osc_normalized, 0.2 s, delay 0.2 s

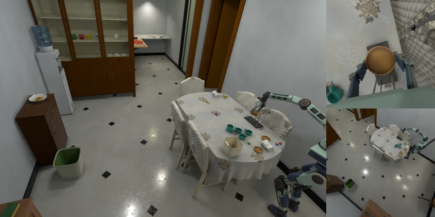R 773 -13 892, 21 -3 -98, -18 -98 -1, 87. Base. Camera -237 1845 2031, 73 -41 -55, -45 -89 6

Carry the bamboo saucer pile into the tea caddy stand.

[0.027, 0.032, -0.018, 0.000, 0.000, 0.000, -0.12, 0.000, 0.000, 0.000]
